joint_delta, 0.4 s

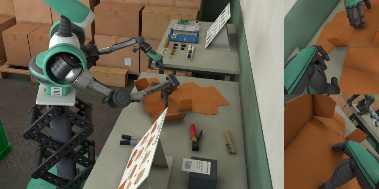R joints 56 5 -38 56 65 -76 -64, 570 18 14, 1 4 -100, 4 100 4, 96, tips 15 -15 121, 21 106 124, 4 107 125, -12 107 122, -28 103 103. L joints 32 40 -10 91 64 -70 -35, 574 293 83, 13 -2 -99, -73 67 -11, 30, tips 16 -15 107, 16 -78 107, 6 -43 74, -10 -40 66, -21 -39 60. Torso joints 237. Base. Camera 158 -1586 993, 15 86 -49, 99 -16 2

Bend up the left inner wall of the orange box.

R502490496457498507477496t494508501i500500500m500481503r500499500l500501499 L420522547438578533350501t500499500i500500500m500500500r500500500l500500500 T499 B500500500
